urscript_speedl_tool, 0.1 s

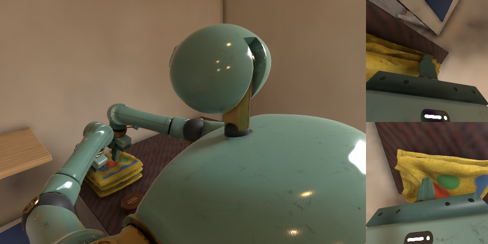R -309 420 763, -29 94 17, 82 33 -47, 0. L -401 427 680, -52 82 26, -73 -58 36, 0. Base. Camera 487, -2 35 94, 100 6 0

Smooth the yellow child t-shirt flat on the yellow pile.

speedl(in_tool([0.000, 0.000, 0.000, 0.00, 0.00, 0.00]), a=5) # right
rq_move(255) # right
speedl(in_tool([-0.013, -0.005, -0.003, 0.00, 0.00, 0.00]), a=5) # left
rq_move(255) # left
set_base([0.000, 0.000, 0.00])
